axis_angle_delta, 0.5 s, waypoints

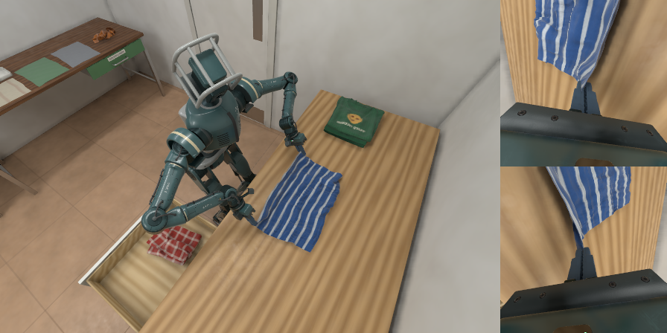R 410 -252 884, 58 0 -81, 81 -1 58, 2. L 418 247 879, 58 0 -81, -81 1 -58, 2. Base. Camera 646 -567 1902, -34 46 -82, 83 55 -4

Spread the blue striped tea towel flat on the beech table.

right position: -4.3 0.0 -3.8; rotation: 0.02 1.00 0.01 2.7; gripper: 0.0
left position: -4.4 0.1 -3.9; rotation: -0.04 1.00 0.02 3.0; gripper: 0.0
base: 0.0 0.0 0.0
